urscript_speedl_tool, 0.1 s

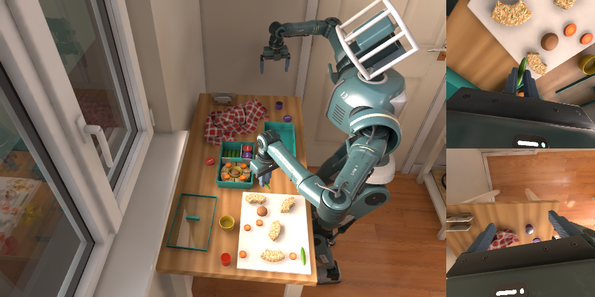R 225 946 1523, 1 100 1, 100 -1 10, 110. L 126 1013 861, -1 100 -1, -85 -1 -53, 14. Base. Camera 1099, -2 70 72, 100 3 0

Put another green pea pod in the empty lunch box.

speedl(in_tool([0.000, 0.000, 0.000, 0.00, 0.00, 0.00]), a=5) # right
rq_move(0) # right
speedl(in_tool([-0.202, -0.196, -0.007, -0.02, 0.00, 0.50]), a=5) # left
rq_move(228) # left
set_base([0.000, 0.000, 0.00])
